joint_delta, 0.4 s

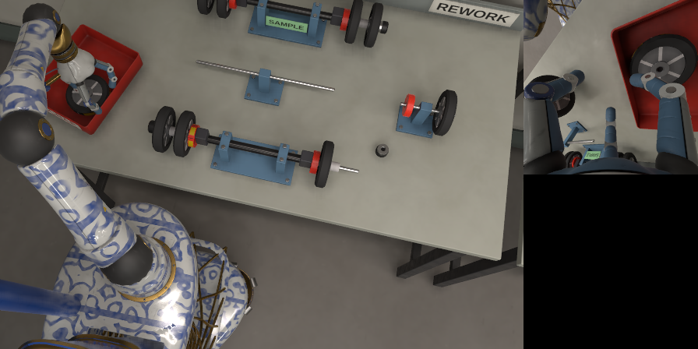R joints -52 34 -31 84 9 80 -1, 459 209 122, -16 -23 -96, 91 35 -23, 73, tips 0 -50 147, 34 20 146, -37 22 147. Torso joints 440. Base. Camera -40 -314 1293, 30 6 -95, 19 -98 0

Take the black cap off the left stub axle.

R493574501423432627423476t500518500i492495500m511494500 B500500500
